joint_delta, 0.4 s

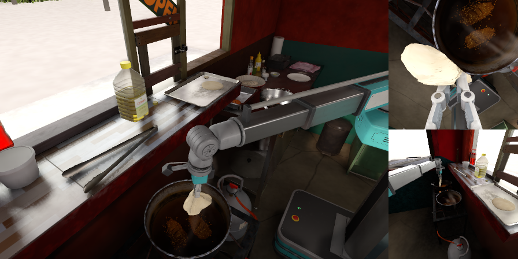R joints -60 216 216 -1 -86 -165, 518 799 1085, 5 5 -100, 70 -71 0, 6. Torso joints 780. Camera 271 1164 1628, 47 -67 -57, -82 -57 0

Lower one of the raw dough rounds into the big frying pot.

R500500500499502500502 T452
